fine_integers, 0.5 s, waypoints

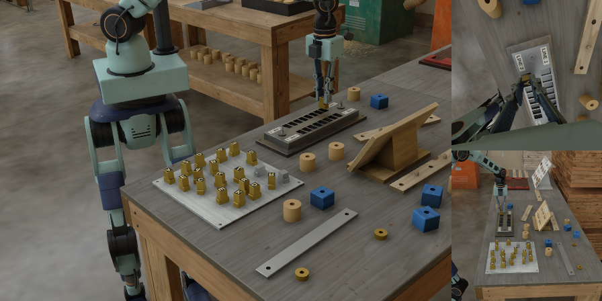R 295 528 76, 0 0 -100, 93 36 0, 19. Base. Camera 1637 -174 704, -85 24 -47, 31 95 -7
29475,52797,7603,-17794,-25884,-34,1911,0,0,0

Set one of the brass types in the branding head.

29439,52744,6557,-17796,-25883,-34,1150,4,13,-1
